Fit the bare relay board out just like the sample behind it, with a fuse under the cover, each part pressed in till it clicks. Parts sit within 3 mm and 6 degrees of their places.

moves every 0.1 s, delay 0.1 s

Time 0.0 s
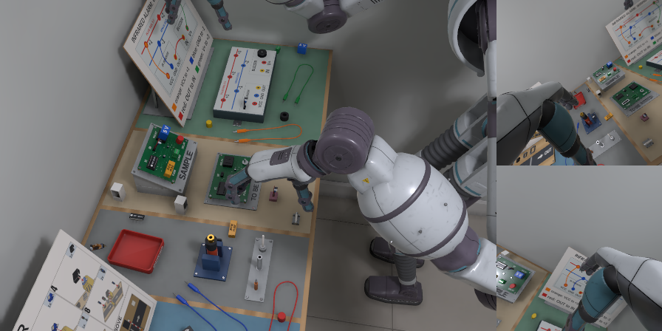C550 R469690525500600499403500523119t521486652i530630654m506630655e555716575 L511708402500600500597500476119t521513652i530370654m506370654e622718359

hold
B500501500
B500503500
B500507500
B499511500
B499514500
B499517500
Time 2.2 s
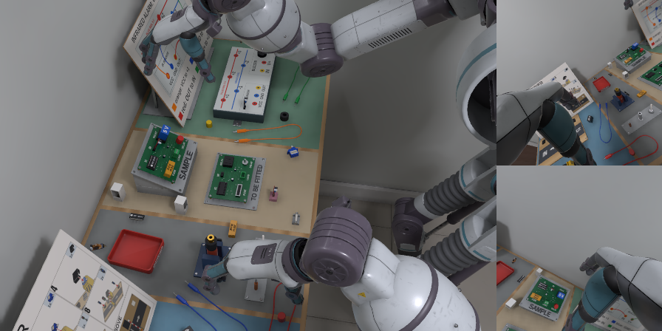C550 R460690474500600499403500523119t521486652i530630654m506630655e546716524 L502708352500600500597500476119t521513652i530370654m506370654e613718308

B497541500
B497541500
B497540500
B498538500
B498536500
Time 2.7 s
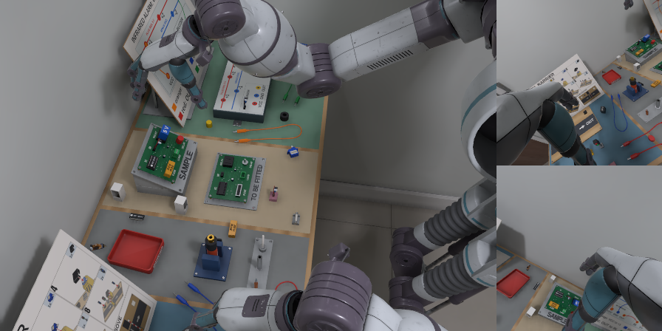C550 R456690453500600499403500523119t521486652i530630654m506630655e542716504 L499708331500600500597500476119t521513652i530370654m506370654e610718288

B498534500
B498532500
B498529500
B498526500
B498523500
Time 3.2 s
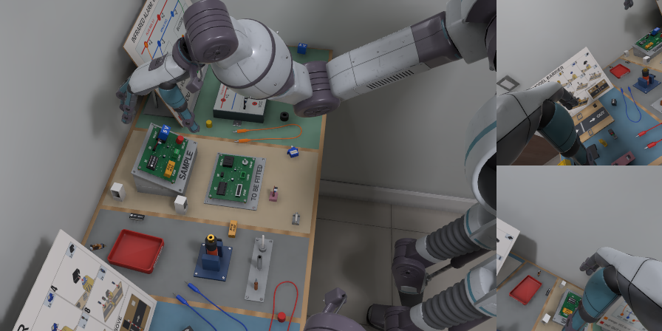C550 R453690437500600500403500523119t521486652i530630654m506630655e539716487 L496708314500600500597500476119t521513652i530370654m506370654e607718271

B498520500
B499517500
B499514500
B500511500
B499507500
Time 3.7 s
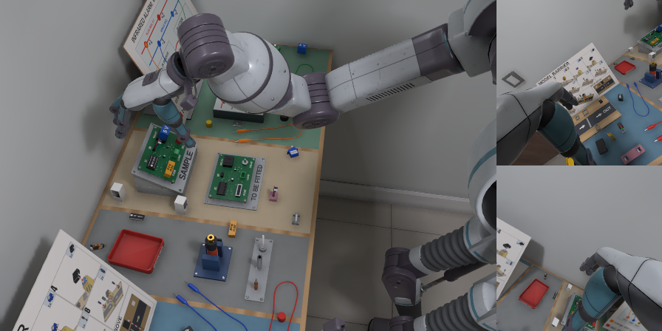C550 R452690427500600500403500523119t521486652i530630654m506630655e538715478 L494708305500600500597500476119t521513652i530370654m506370654e606718262

hold
hold
hold
hold
hold
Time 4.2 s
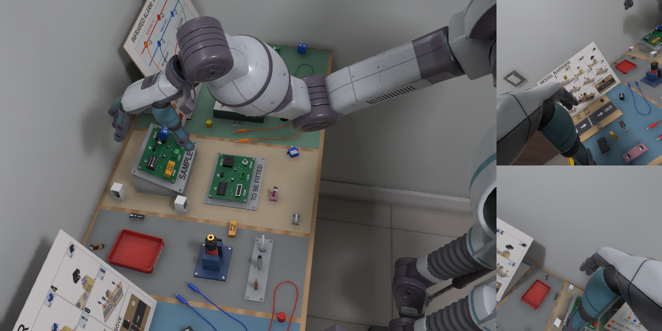C550 R452690425500600499403500523119t521486652i530630654m506630655e537715476 L494708303500600500597500476119t521513652i530370654m506370654e605718260

hold
hold
hold
hold
Rm500499500
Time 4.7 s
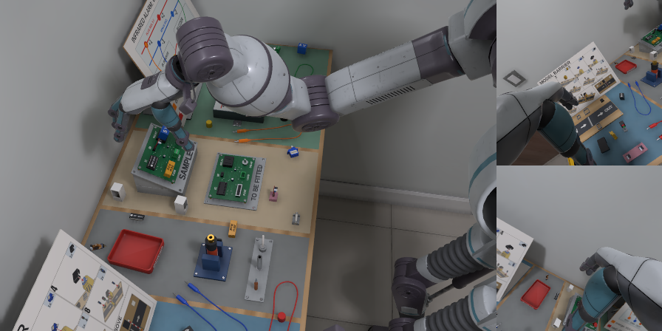C550 R452690425500600499403500523119t521486652i530630654m506630655e537716476 L494708303500600500597500476119t521513652i530370654m506370654e605718260

Ri498500500m500485501
Ri495500500m500447484
Ri493500499m502430455
Ri494500499m503445446
Rm502476459
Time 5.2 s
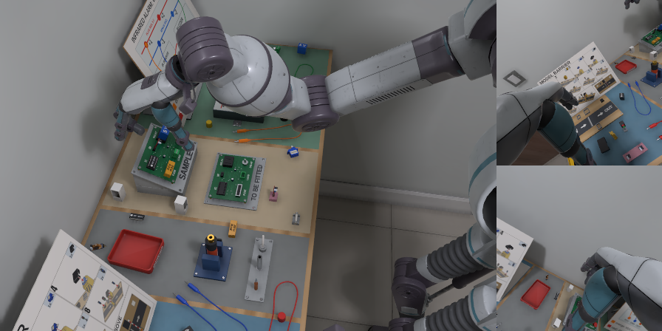C550 R452690425500600499403500523097t521486652i525629653m506578638e537716476 L494708303500600500597500476119t521513652i530370654m506370654e605718260

hold
Rm500498492
Rm500500495
hold
hold
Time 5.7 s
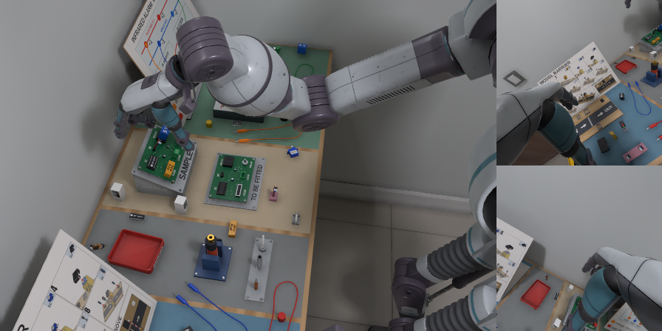C550 R452690425500600499403500523085t521486652i522629653m508554595e537716476 L494708303500600500597500476119t521513652i530370654m506370654e605718260

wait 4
R501501500i500498501
R505504501t500504501i499489502e502500510
R509509501t500507502i499486502e504499521
R513512502t500510501i500485501e506499528
R517515503t500511501i500489500e509500529
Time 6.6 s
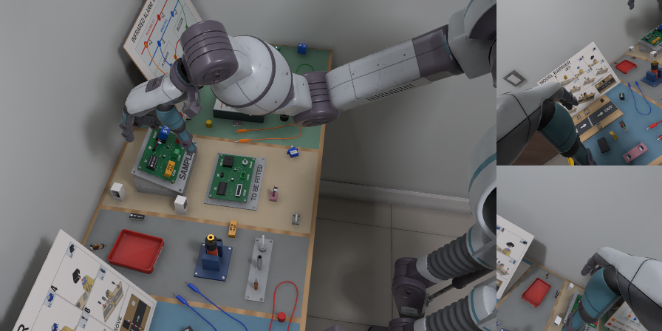C550 R454693425500600500403500523075t522491653i521617655m508554593e538715480 L494708303500600500597500476119t521513652i530370654m506370654e605718260

R520519503t500511500i500489500e511500533
R522521503t500510500i500489495e512497538
R524523503t500509500i501489489e513499536
R525522504t500509499i503490484e516506525
R525524503t500509494i503492485
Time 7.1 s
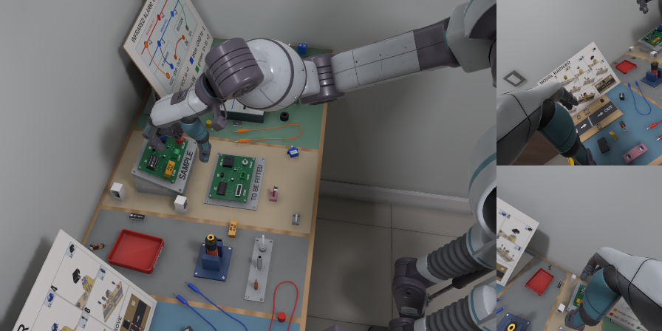C550 R465702427499600500403499523049t522507654i522597647m508554593e544715497 L494708303500600500597500476119t521513652i530370654m506370654e605718260

R525523503t501510489i502492491
R525524503t502509484i502491496
R525523503t502509485i501490500
R525523503t501510490i501489500
R525523503t500510495i501490500
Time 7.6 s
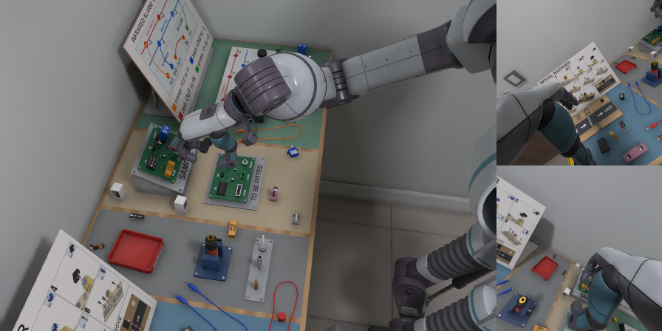C550 R477714429499600499403500523025t524523636i526583635m508554593e554723503 L494708303500600500597500476119t521513652i530370654m506370654e605718260

R525524503t500509499i501495500
R525524503t500506500i500497500e523512512
R525523503t500506500
R524523504t500508500i500499500
R525524503t500500499i500497499m500500499
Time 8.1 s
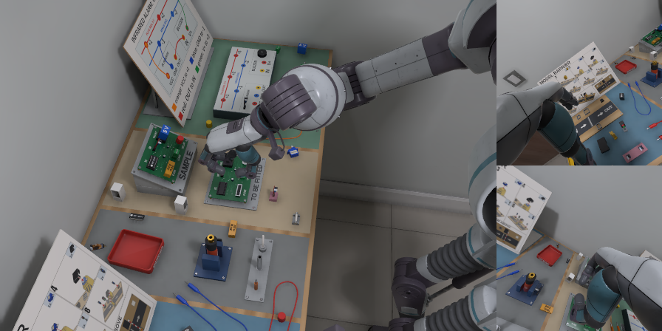C550 R490726430499600499403500523009t524535634i526576635m508554593e566730508 L494708303500600500597500476119t521513652i530370654m506370654e605718260

R525524504t501505497i502492497m501500497
R525523503t500500499i500499500m501500500
R525523503t500503501i500502501m500500501
R525524503t500500501e526507511
R525524503t500502501e527505512
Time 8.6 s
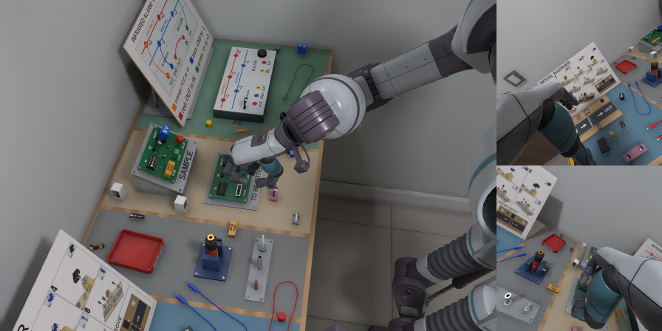C550 R502738432500600499403500523004t524539633i527574635m509554593e580736513 L494708303500600500597500476119t521513652i530370654m506370654e605718260

R525523504t500502500
R525524503
R525524503
R525524503
R525523503e532508505
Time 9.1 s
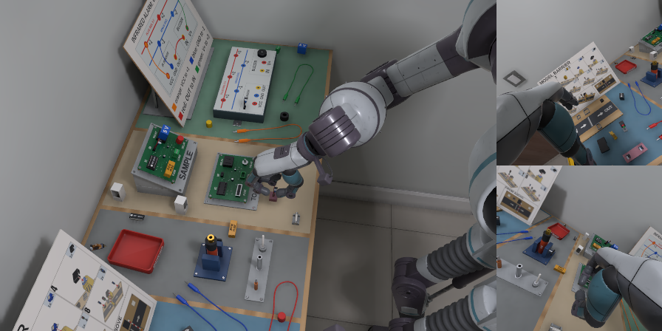C550 R515749433500600499403500523003t524541633i527575635m508554593e595739519 L494708303500600500597500476119t521513652i530370654m506370654e605718260

R524522504e532507504
R522521503e529504505
R520518503501500500500e523500507
R517516502e519499506
R514513502e516499505
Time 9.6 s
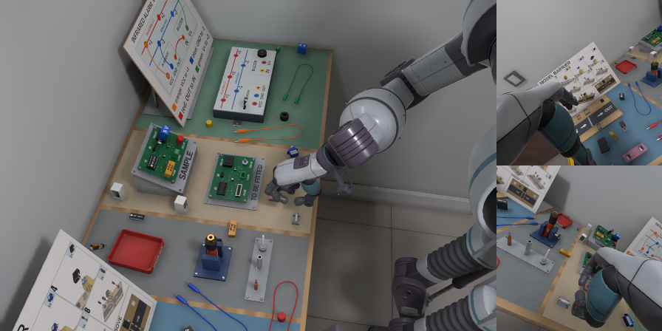C550 R526760435500600500403500523003t524541633i527575635m508554593e610742522 L494708303500600500597500476119t521513652i530370654m506370654e605718260

R510510502e512499504
R508508501e509500503
hold
hold
hold
